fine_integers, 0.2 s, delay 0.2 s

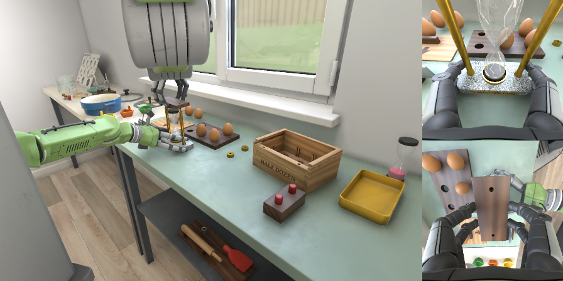R 540 30 178, 0 0 -100, -84 55 0, 51, tips 18 -34 146, 18 33 146, -18 34 146, -18 -33 146. L 533 40 30, 77 -47 -42, -52 -85 0, 102, tips 18 64 149, 18 -55 151, -18 -72 146, -18 80 143. Base. Camera -190 -322 390, 87 25 -43, 26 -96 -4
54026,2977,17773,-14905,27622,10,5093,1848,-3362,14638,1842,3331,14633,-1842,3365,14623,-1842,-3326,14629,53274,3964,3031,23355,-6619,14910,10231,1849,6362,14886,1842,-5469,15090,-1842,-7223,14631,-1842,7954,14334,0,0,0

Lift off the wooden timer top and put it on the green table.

53105,1769,20661,-14928,27632,9,3588,1848,-2281,14429,1842,1765,14318,-1842,1803,14313,-1842,-1814,14323,53263,3974,3052,23338,-6596,14911,8707,1849,6017,14933,1842,-4011,15192,-1842,-4918,15144,-1842,4662,15231,-2,7,-1
